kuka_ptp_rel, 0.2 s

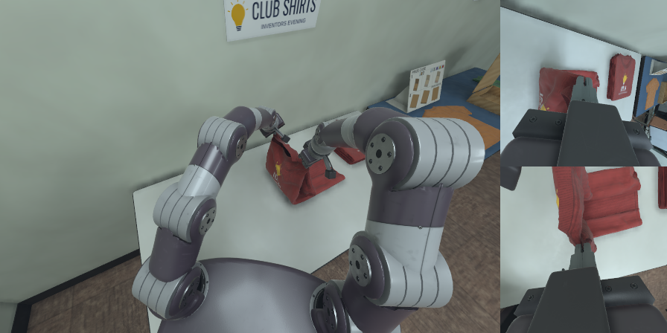R joints -7 18 8 106 0 28 -28, 510 -137 303, 34 4 -94, 55 -82 17, 3. L joints -17 43 13 62 0 20 53, 696 -3 298, 64 -19 -75, 40 -75 53, 3. Torso joints 728. Base. Camera 20 11 839, 63 10 -77, 15 -99 0

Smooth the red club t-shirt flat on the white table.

R: PTP_REL {A1 -0.41, A2 0.08, A3 0.17, A4 0.15, A5 -0.23, A6 -0.09, A7 0.60}
R: GRIP(2.5)
L: PTP_REL {A1 0.17, A2 -0.24, A3 0.23, A4 0.43, A5 0.02, A6 -0.02, A7 -0.22}
L: GRIP(0.0)
